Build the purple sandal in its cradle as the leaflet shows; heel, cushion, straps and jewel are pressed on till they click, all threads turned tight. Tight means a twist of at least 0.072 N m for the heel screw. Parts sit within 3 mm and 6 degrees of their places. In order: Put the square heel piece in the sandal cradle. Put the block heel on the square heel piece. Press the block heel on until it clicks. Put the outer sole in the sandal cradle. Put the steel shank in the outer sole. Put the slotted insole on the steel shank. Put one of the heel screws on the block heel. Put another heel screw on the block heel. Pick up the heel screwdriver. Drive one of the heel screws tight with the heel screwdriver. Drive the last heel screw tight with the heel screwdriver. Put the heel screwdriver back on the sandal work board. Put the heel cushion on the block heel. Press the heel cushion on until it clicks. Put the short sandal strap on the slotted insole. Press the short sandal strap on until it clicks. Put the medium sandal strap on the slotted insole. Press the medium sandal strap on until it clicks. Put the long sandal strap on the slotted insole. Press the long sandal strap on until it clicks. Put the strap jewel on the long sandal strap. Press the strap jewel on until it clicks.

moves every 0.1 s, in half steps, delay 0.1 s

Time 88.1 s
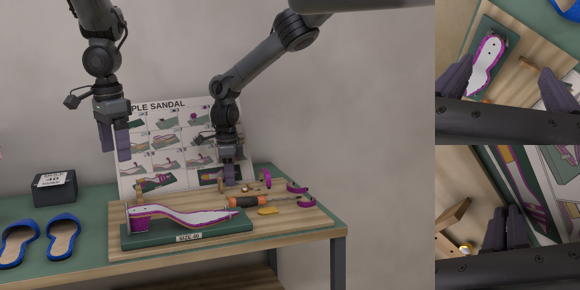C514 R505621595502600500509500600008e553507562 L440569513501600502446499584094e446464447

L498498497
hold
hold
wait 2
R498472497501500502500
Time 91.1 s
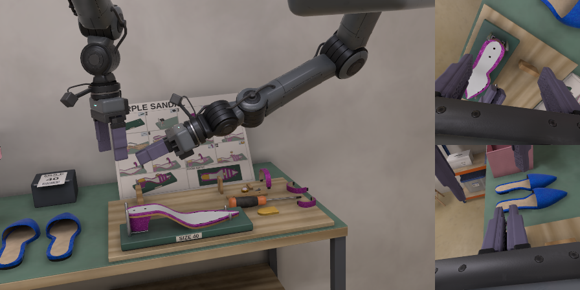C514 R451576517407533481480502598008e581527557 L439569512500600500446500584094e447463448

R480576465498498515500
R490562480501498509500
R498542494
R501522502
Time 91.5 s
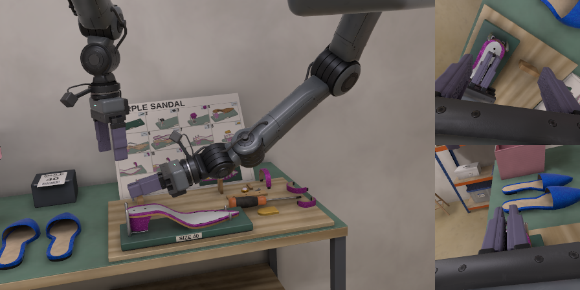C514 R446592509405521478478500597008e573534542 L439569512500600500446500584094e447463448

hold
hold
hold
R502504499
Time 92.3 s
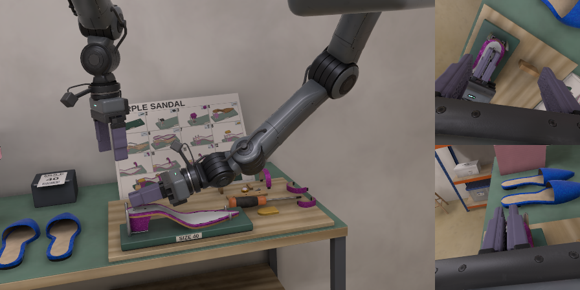C514 R446596509405521478477500597008e571534539 L439569512500600500446500584094e447463448

hold
hold
R500504500
R500506500
R499506498
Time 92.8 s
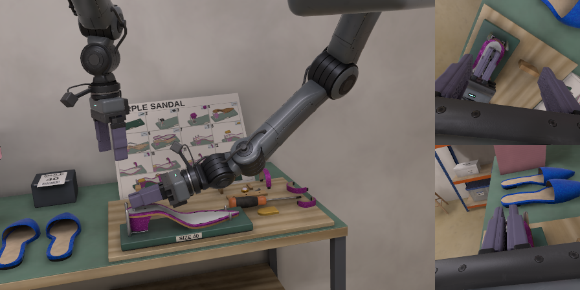C514 R446597509405521478478500597008e571535538 L439569512500600500446500584094e447463448

R500506500
R500504500
hold
hold
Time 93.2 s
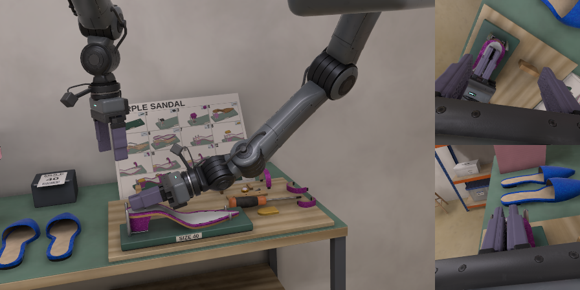C514 R446598509405521478478500597008e570535537 L439569512500600500446500584094e447463448

R500500500500500500510
R500500500500500500508
hold
hold
R500498500
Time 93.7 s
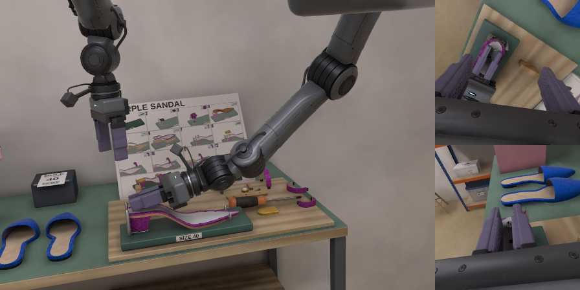C514 R446598509405521478478500597018e570535537 L439569512500600500446500584094e447463448

R503484501
R509468504
R526452507
R539444509
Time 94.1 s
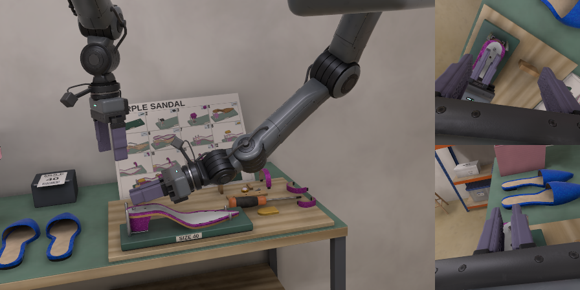C514 R448593510405521478478500597016e572534540 L439569512500600500446500584094e447463448

R536454508
R522468505
R510482501
hold
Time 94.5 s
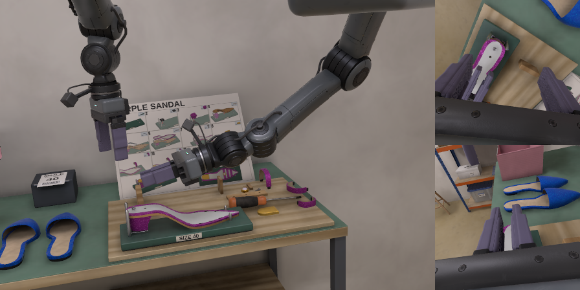C514 R454584511405521478478500597016e582532550 L439569512500600500446500584094e447463448

hold
hold
R513506518496508493528
R532514536490520485500
R554522558486530474500
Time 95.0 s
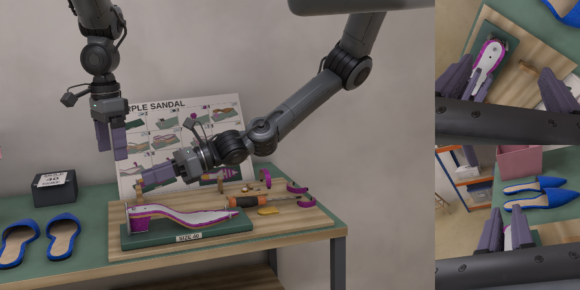C514 R455584512405523480480501598016e584531551 L439569512500600500446500584094e447463448

R568528573481538467500
R575530581480542465500
R576530579479542463500
R578530578481542462500
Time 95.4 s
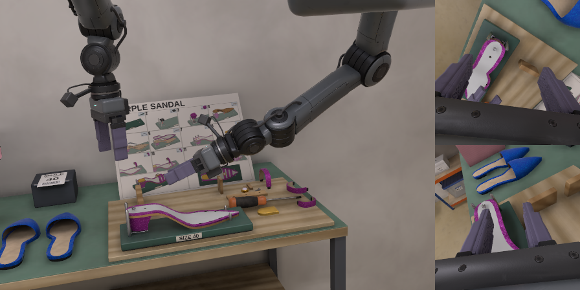C514 R470590527410543501509516598044e597530554 L439569512500600500446500584094e447463448

R579530580482544464500
R581530579484548467500
R581528579486550471500
R581526579491552475500
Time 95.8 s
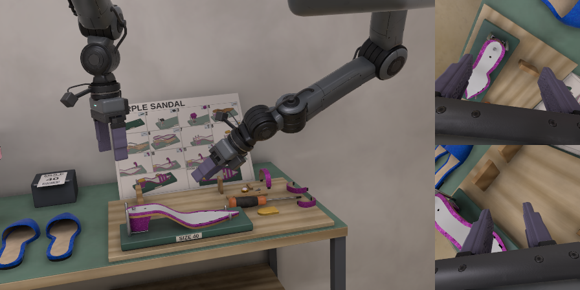C514 R488596545429567522547522586044e607527557 L439569512500600500446500584094e447463448

R582526581497554476500e525502487
R581526579498556478500
R583526578498556478500
R581524576499554479500
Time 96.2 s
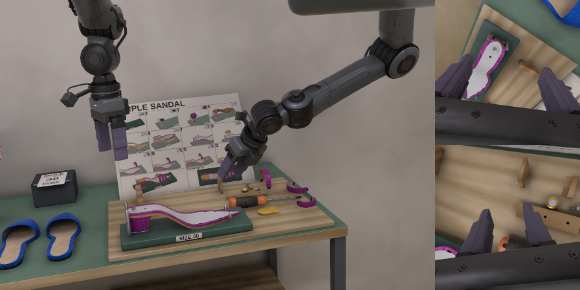C514 R506602563456580542580514558044e613527555 L439569512500600500446500584094e447463448

R576522568499550479500
R557516549498538485500
R535510532499526491500
R517506515
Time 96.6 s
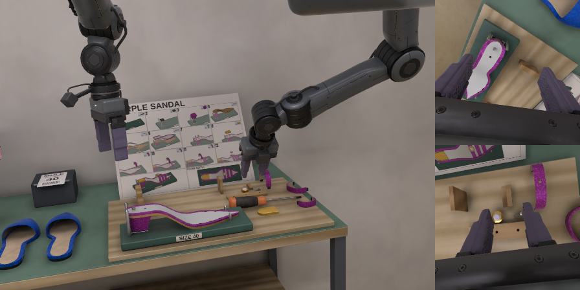C514 R522607577485585551597502525044e615529552 L439569512500600500446500584094e447463448

R503502505501504497500
R500500500
hold
R500500500500498500479
